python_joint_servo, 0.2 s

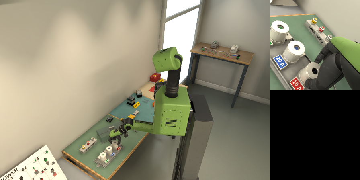R joints -16 5 116 -63 8, 396 -182 58, 0 0 -100, 100 -8 0, 21, tips 17 21 124, 16 70 125, 6 44 68, -10 42 61. Torso joints 874. Base. Camera 173 890 1219, 6 -84 -53, -100 -8 2
arm.servo_j([-0.274, 0.080, 2.020, -1.105, 0.131])
arm.gripper.move(0.021)
arm.move_thumb(0.017, 0.021, 0.124)
arm.move_index(0.016, 0.070, 0.125)
arm.move_middle(0.006, 0.044, 0.068)
arm.move_ring(-0.010, 0.042, 0.061)
torso.move(0.874)
base.move(0.000, 0.000, 0.000)

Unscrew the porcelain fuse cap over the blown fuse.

arm.servo_j([-0.273, 0.077, 2.020, -1.105, 0.124])
arm.gripper.move(0.006)
arm.move_thumb(0.009, 0.044, 0.120)
arm.move_index(0.021, 0.050, 0.119)
arm.move_middle(0.006, 0.044, 0.069)
arm.move_ring(-0.010, 0.041, 0.061)
